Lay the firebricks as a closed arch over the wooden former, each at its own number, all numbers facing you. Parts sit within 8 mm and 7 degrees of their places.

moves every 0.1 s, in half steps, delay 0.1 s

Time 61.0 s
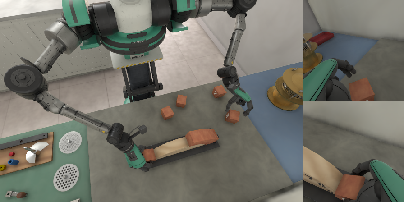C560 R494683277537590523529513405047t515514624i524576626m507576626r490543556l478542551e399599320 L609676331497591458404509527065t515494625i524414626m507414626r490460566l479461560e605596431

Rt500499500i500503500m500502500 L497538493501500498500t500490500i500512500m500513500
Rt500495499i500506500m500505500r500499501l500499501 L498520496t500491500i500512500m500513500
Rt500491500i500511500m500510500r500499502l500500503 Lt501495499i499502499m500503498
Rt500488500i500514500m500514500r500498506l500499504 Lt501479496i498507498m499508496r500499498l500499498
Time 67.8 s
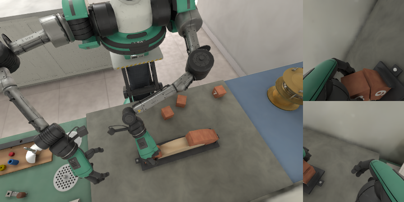C560 R450659267537590523528513405077t515501624i524593626m507593626r490540566l479539560e370589340 L501672279541591503478507597045t514485624i523425625m506426626r490457556l478458551e545609348

Lt500501500i500498500m500498500
Lt500501500i500498500m500498500
Lt500502500i500497500m500498500
Lt500506500i500493500m500493500r500502504l500500502
Lt500509500i500488500m500488500l500501503
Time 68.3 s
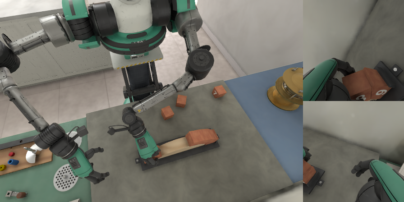C560 R450659267537590523528513405077t515501624i524593626m507593626r490540566l479539560e370589340 L502672279542591503478507597051t515488625i524422626m506423626r490457556l478458551e545609348

Lt500511500i500486500m500486500r500502507l501502506
Lt500507500i500491500l500501503
Lm500495499r500500504
Lr500500502l500500502
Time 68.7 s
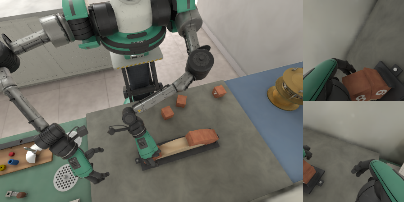C560 R450659267537590523528513405077t515501624i524593626m507593626r490540566l479539560e370589340 L502672279542591503478507597077t515499625i524407626m506408626r490459563l478460556e545609348

L496484499r500500502
L489456498r500500502
L488438511499496502500l500500502
L491436535496488502500
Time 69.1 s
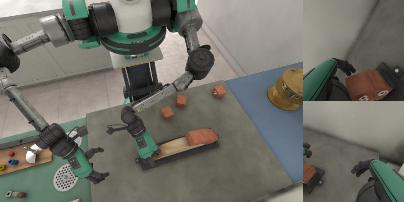C560 R450659267537590523528513405077t515501624i524593626m507593626r490540566l479539560e370589340 L501667279542591503478507597078t515500625i524407626m506407625r490459565l478460558e545607348

L511448558491478503500
L534470577489472505500l501501501e551492511
L555488586488468506500
L566494587488466506500
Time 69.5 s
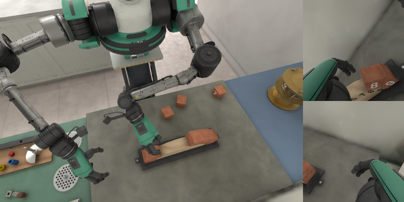C560 R450659267537590523528513405077t515501624i524593626m507593626r490540566l479539560e370589340 L502657290538592503464512593078t515500625i524407626m506407625r490459566l478461559e551604349

L570498585489466505500e563494524
L573502581489466505500e560460519
L575504581491464506500e557440520
L578506578492464504500e556440524
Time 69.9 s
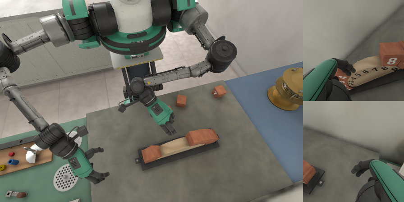C560 R451659267537590523528513405077t515501624i524593626m507593626r490540566l479539560e370589340 L517656308533594502442519580078t515500625i524407626m506407625r490459566l479461560e566602354

L579504576492464504500e554448530
L582506575491464506500e554460537
L583508574493464507500e553468543
L583508574494464505500e550464547
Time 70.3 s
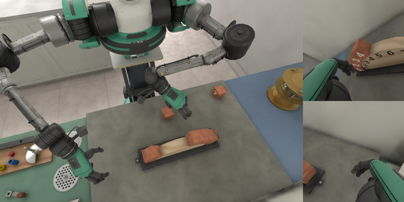C560 R450659267537590523528513405077t515501624i524593626m507593626r490540566l479539560e370589340 L535657327528596502421521558078t515500625i524407626m506407625r490459566l479461560e581589363

L584510572494464505500e551456552
L585510571494464505500e552472562
L586510569494464505500e560494578
L587510567494464505500
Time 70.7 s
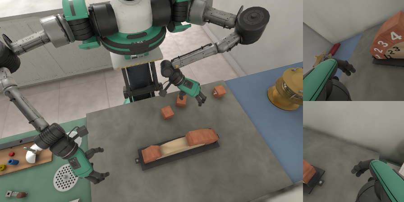C560 R450659267537590523528513405077t515501624i524593626m507593626r490540566l479539560e370590340 L551659341523597503409520537078t515500625i524407626m506407625r490459566l479461560e589584373

L588516566494464505500
L590512564494464505500
L591514562495464504500
L588516558495464504500
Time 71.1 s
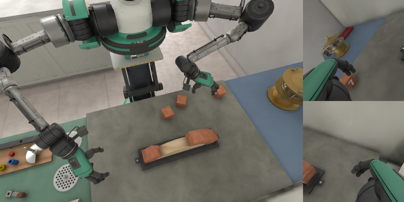C560 R450659267537590523528513405077t515501624i524593626m507593626r490540566l479539560e370590340 L569662355517598503402517511078t515500625i524407626m506407625r490459566l479461560e602587396

L590520552495466504500e513538633
L595522546497466505500
L590522535498468503500
L572522518496474502500
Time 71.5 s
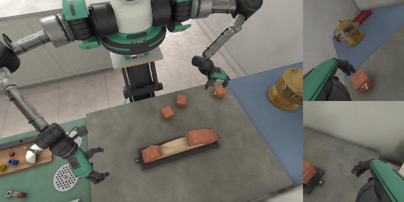C560 R450659268537590523528513405077t515501624i524593626m507593626r490540566l479539560e370589340 L591667368511599504402512481078t515500625i524407626m506407625r490459566l479461560e605594428

L545516505497484501500
L520506499500494500500
hold
hold
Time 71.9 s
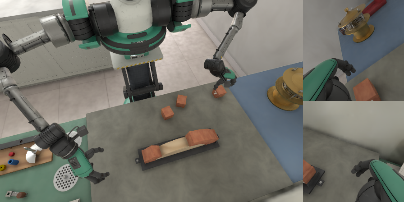C560 R450659267537590523528513405077t515501624i524593626m507593626r490540566l479539560e370589340 L599670369510599503405510472078t515500625i524407626m506407625r490459566l479461560e605595431

hold
hold
L498500499
hold
hold
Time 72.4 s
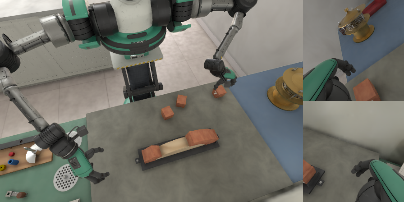C560 R450659267537590523528513405077t515501624i524593626m507593626r490540566l479539560e370589340 L599670369510599503405511472078t515500625i524407626m506407625r490459566l479461560e605595431

hold
L500530500t500495500i500503499m500506500
L499558497t500490500i500509499m500511500
L501564498t500489500i500510500m500512500
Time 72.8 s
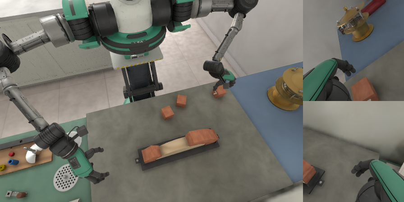C560 R450659268537590523528513405077t515501624i524593626m507593626r490540566l479539560e370589340 L599676369510599504405511472069t515495625i524411625m506412625r490459566l479461560e605595427

L500556500499498502500t500489500i500513500m500512500
L499538502t500490500i500512500m500512500e500510486
L499520502t500490500i500512500m500512500e497514493
Lt500502500i500509500m500498500
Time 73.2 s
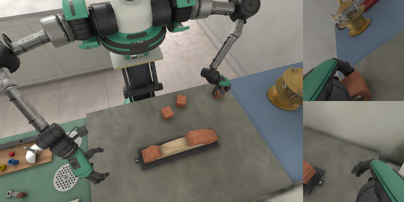C560 R450659267537590523528513405077t515501624i524593626m507593626r490540566l479539560e370589340 L599685369510599503405510471048t515486625i524424625m506424626r490459566l479461560e606596423

L500502500t501488498i499504499m500504498r500500499l500500499
Lt502472494i499510498m500511496r500500497l500500497
Lt504461489i498514496m500517495l501500497
Li498517496r500500497
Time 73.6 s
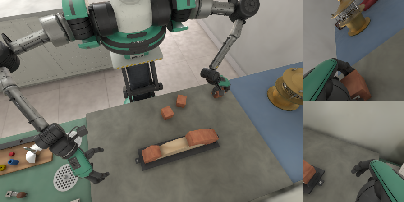C560 R450659267537590523528513405077t515501624i524593626m507593626r490540566l479539560e370589340 L599685369510599503405510471045t515485624i524425625m506425625r490459564l479461558e605597423

Lt504462489i498520495m499520494r500500497l501499497
hold
Lr500500497l500500498
L498490503501502498500r500500497l500500498
L494474508501504498500
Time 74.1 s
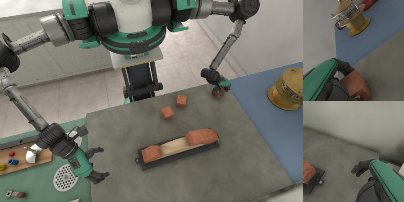C560 R450659267537590523528513405077t515501624i524593626m507593626r490540566l479539560e370589340 L599685369510599503405510471044t515484624i524425625m506425625r490460560l479461554e605597424

L475458505501512496500
L441448498502524494500t503461488r499499498l500499498
L418450482504534491500
L411454463507536490500
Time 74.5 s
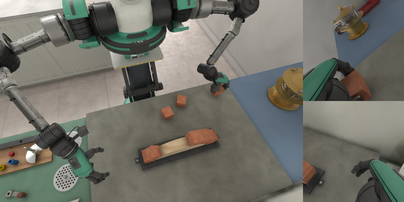C560 R451659268537590523528513405077t515501624i524593626m507593626r490540566l479539560e370589340 L591676369513599503402514484044t515485625i524426625m506426625r490459557l479460552e606597422

L413460447507536490500e495504395
L414466438507536493500r500498499l500499499e482498378
L416470435507536493500e470482370
L418472436508534491500e456464366
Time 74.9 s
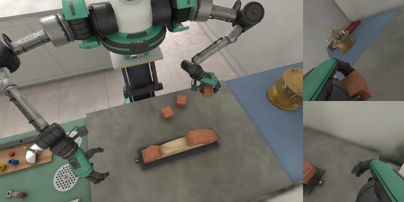C560 R450659267537590523528513405077t515501624i524593626m507593626r490540566l479539560e370589340 L575669359521598504402520509044t515485625i524426625m506426625r490458556l478459551e604597404

L420472436510534490500e445460375
L421474431510536492500e440468396
L421476428510536492500e436476410
L421476428510534492500e432472419
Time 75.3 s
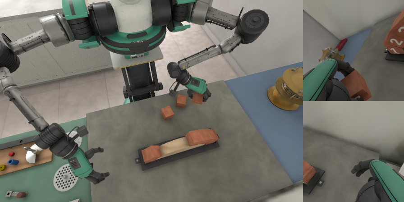C560 R450659267537590523528513405077t515501624i524593626m507593626r490540566l479539560e370589340 L558664344529596504410525535044t515485625i524426625m506426625r490457556l478458551e593590377

L423476428511534491500e429474430
L424478426513536492500e435476443
L426480425513536492500e436480451
L428480424513534492500e436482459
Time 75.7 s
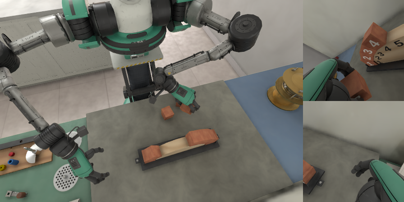C560 R450659267537590523528513405077t515501624i524593626m507593626r490540566l479539560e370589340 L542660328536593505424526560044t515485625i524426625m506426625r490457556l478458551e578585361

L430482422513534492500e437484464
L431482421515534493500e437486469
L433486418515534493500e440488474
L435484414515534493500
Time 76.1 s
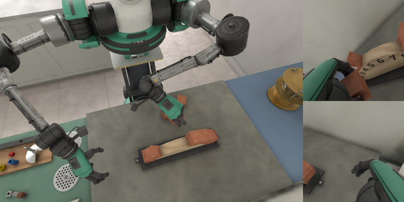C560 R450659267537590523528513405077t515501624i524593626m507593626r490540566l479539560e370589340 L527656311544590505444523579044t515485625i524426625m506426625r490457556l478458551e564582353

L439488412516532491500
L443492410516532491500
L455496418515530493500
L469498432511524495500
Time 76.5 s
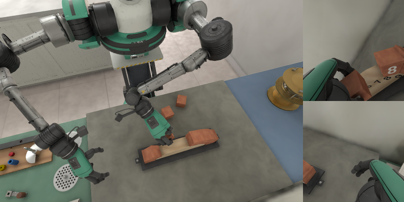C560 R450659267537590523528513405077t515501624i524593626m507593626r490540566l479539560e370589340 L513654292551586506466514593044t515485625i524426625m506426625r490457556l478458551e550582348

L483500454507516497500
L495498479
hold
hold
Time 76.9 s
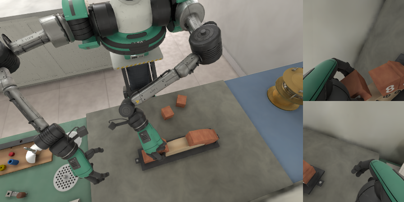C560 R450659267537590523528513405077t515501624i524593626m507593626r490540566l479539560e370589340 L508655281554584505478508597044t516485625i524426625m506426625r490457556l478458551e544584346

hold
hold
hold
L502498501
hold
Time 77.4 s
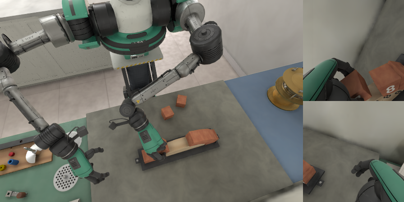C560 R450659267537590523528513405077t515501624i524593626m507593626r490540566l479539560e370589340 L509655281553584505478509597044t516485625i524426625m506426625r490457556l478458551e544584346

hold
hold
L504518501503500499500
L507540500506498499500e499538497
L506540502e499542497
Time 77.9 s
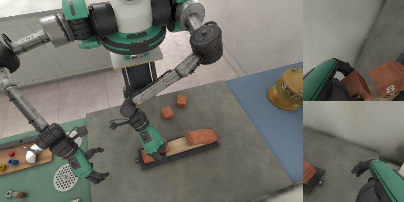C560 R450659267537590523528513405077t515501624i524593626m507593626r490540566l479539560e370589340 L509656281553584505478508597044t516485625i524426625m506426625r490457556l478458551e544585346

L505526503e503528499
L503514502e503518499
L501510503
hold
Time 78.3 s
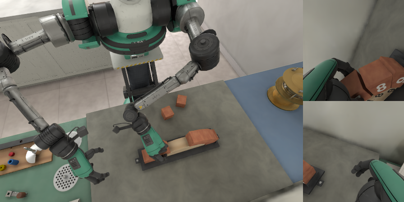C560 R450659267537590523528513405077t515501624i524593626m507593626r490540566l479539560e370589340 L511664281554584507477506597044t516485625i524426625m506426625r490457556l478458551e545592346

hold
L500498500
hold
L500500500t501470493i499514497m499514496
Lt500490499i500505499m500505499
Lt500501500i500499500m500499500
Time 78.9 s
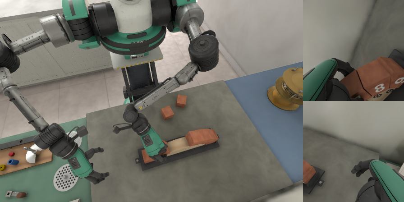C560 R450659267537590523528513405077t515501624i524593626m507593626r490540566l479539560e370589340 L510665281554584507477507597045t516485625i524426625m506426625r490457556l478458551e545593346

Lt500501500i500499500m500499500
Lt500501500i500498500m500498500
Lt500501500i500498500m500498500
Lt500504500i499494500m500495500r500501501l500501501
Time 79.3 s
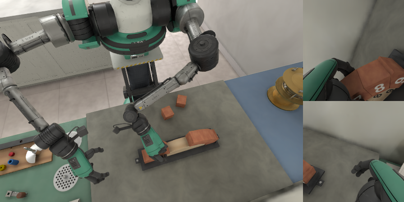C560 R450659267537590523528513405077t515501624i524593626m507593626r490540566l479539560e370589340 L511664281554584507477506597050t516488625i524423625m506423626r490457556l478458551e545593346

Lt499508499i499490500m500490500r500501502l501503503
Lt499511500i500486500m500486500r500502506l500501504
Lm500489500r500501504l500501503
Lt500505500r500502504l500500506
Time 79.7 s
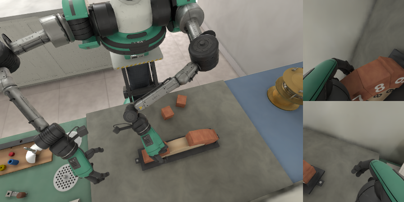C560 R450659267537590523528513405077t515501624i524593626m507593626r490540566l479539560e370589340 L511664281554584507477506597071t515497624i524411626m506411626r490459560l478460554e545593346

Lt500501500r500502503
L499494502m500499500r500501503
L490470500r500500502
L482446498502504501500l501500501
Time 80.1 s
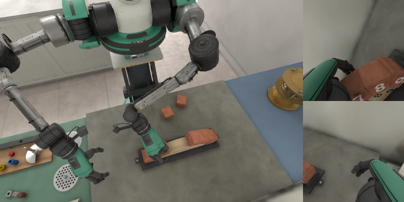C560 R450659267537590523528513405077t515501624i524593626m507593626r490540566l479539560e370589340 L510662281554584507477506597077t515499625i524408625m506408626r490461564l478461559e545592346

L483440508505516506500r500499502e530484506
L495446521509528511500
L509458536510532514500
L518470549509534516500
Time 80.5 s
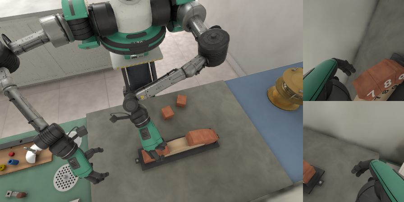C560 R450659267537590523528513405077t515501624i524593626m507593626r490540566l479539560e370589340 L508652284550587504491501600077t515499625i524408625m506407626r490460566l479461560e551588347

L521480554509536516500
L525488556510536514500
L525492556508536513500
L528496555508536513500
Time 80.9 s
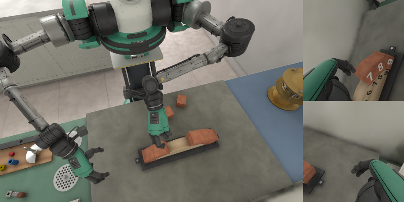C560 R450659267537590523528513405077t515501624i524593626m507593626r490540566l479539560e370589340 L512648295540592497518495598077t515499625i524408625m506407626r490460566l479461560e570585356

L528498555506536512500
L528500555506536512500
L528504555505536511500e565502571
L529506554503536509500e559500577
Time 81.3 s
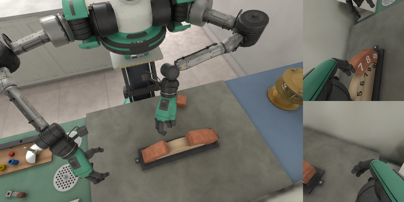C560 R450659267537590523528513405077t515501624i524593626m507593626r490540566l479539560e370589340 L517648307530595491545494589077t515499625i524408625m506407626r490460566l479461560e587586369

L530506555503538509500
L531506553502538508500
L530514555502538508500
L530510552500538507500
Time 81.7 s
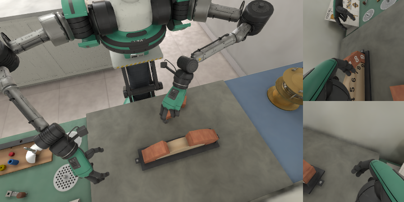C560 R450659268537590523528513405077t515501624i524593626m507593626r490540566l479539560e371588340 L523650319520597485569497573077t515499625i524408625m506407626r490460566l479461560e599586387

L530512552498538506500
L530514552498538506500
L528516551498538506500
L529516549497538505500
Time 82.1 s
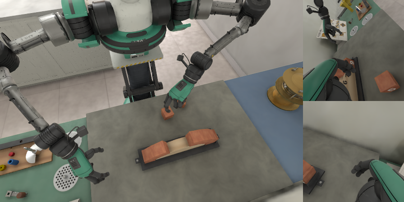C560 R450659267537590523528513405077t515501624i524593626m507593626r490540566l479539560e371588340 L529652330510597479586502550077t515499625i524408625m506407626r490460566l479461560e605589406

L531518550495538504500
L529520549492538504500
L529524549491538503500
L528526548492538502500
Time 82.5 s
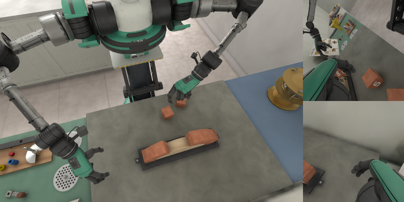C560 R450659267537590523528513405077t515501624i524593626m507593626r490540566l479539560e371588340 L535657342498596472598508520077t515499625i524408625m506407626r490460566l479461560e606592425

L528528548492538502500
L527532545490538500500e494512540
L525536541487538501500
L523538537487538501500
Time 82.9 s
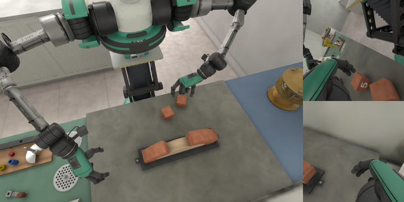C560 R450659268537590523528513405077t515501624i524593626m507593626r490540566l479539560e370590340 L540664352487593466599511492077t515499625i524408625m506407626r490460566l479461560e604594434

L518534527490530500500
L512532518494522498500
L504518508497512498500
L501504503498504499500
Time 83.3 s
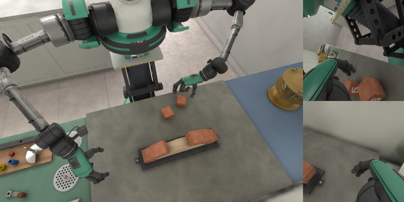C560 R450659267537590523528513405077t515501624i524593626m507593626r490540566l479539560e370589340 L543670356481591464596510475077t515499625i524408625m506407626r490460566l479461560e604595435

hold
hold
L498530496500502500500t500498500i500502500m500502500
L496558492t500493500i500508500m500508500
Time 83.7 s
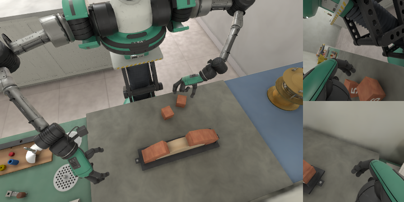C560 R450659267537590523528513405077t515501624i524593626m507593626r490540566l479539560e370589340 L543670356481591463596509474077t515499625i524408625m506407626r490460566l479461560e604595435

L495564489t500489500i500512500m500512500
L495556489t500489500i500512500m500512500
L496538495t500490500i500512500m500512500e503504468
L498520499t500490500i500512500m500513500
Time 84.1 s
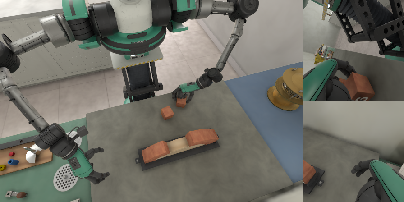C560 R450659267537590523528513405077t515501624i524593626m507593626r490540566l479539560e370589340 L541684354481591464596510473050t515487625i524422626m506422626r490460566l479461560e605597424

L501506498t500495500i500512500m500513500
Lt501494499i499503499m500502498l500500499
Lt503478496i498507498m499507496r500500497l500500498
Lt504462490i498512496m499511494l500500497
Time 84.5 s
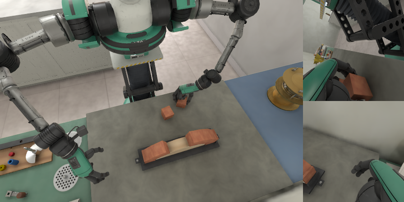C560 R450659267537590523528513405077t515501624i524593626m507593626r490540566l479539560e370589340 L542685354481591463596509473046t514486624i524426625m506426625r490460565l479461559e605597423

Lt505463490i498516496m499516495r500500497
Lt505462489i498521495m500520494r500500497l501499497
L499496502r500500497
L498482499502498501500r500500497l501499498
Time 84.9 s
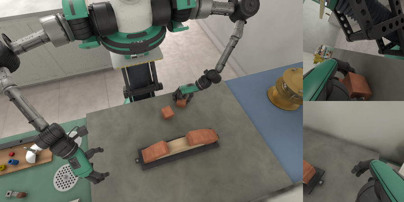C560 R450659267537590523528513405077t515501624i524593626m507593626r490540566l479539560e370589340 L542685354481591463596509473044t514484624i523425625m507425625r490460562l479460556e605597423

L499466494503494499500r500500497l500500498
L494458484506482499500
L488456475511470498500t502461488r500499497l500500498
L488458465512464496500
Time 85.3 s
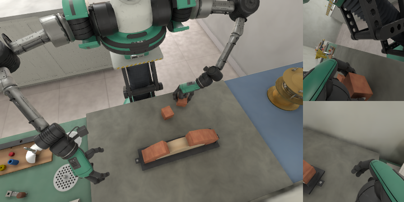C560 R451659267537590523528513405077t515501624i524593626m507593626r490540566l479539560e370589340 L541679352485593465598509483044t516485624i523426625m507427625r490460559l479460553e605596425

L487464462511462498500
L484468460509462497500r499499499l500499499
L485470458509462497500
L484472460508462496500
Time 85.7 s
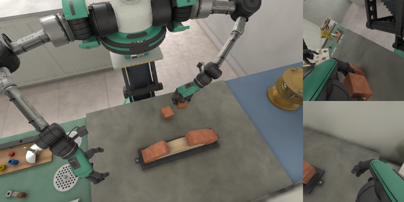C560 R450659267537590523528513405077t515501624i524593626m507593626r490540566l479539560e370589340 L538671342498596472599506515044t516485624i523426625m507426626r490458557l478459552e606594421

L484472460506462495500r500498499l500499499
L482472459506462495500e498482453
L483474457506462495500e498482450
L485476458505462493500
